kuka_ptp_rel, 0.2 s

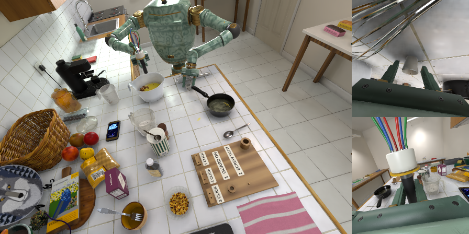R joints 91 29 -92 102 -5 -38 -73, 664 35 249, 75 66 0, 66 -75 0, 23. L joints 83 63 -96 121 56 -68 86, 565 262 27, 61 -7 -79, 13 99 1, 58. Torso joints 343. Base. Camera 1397 565 736, -58 -32 -75, -31 94 -16

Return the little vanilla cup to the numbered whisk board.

R: GRIP(0.0)
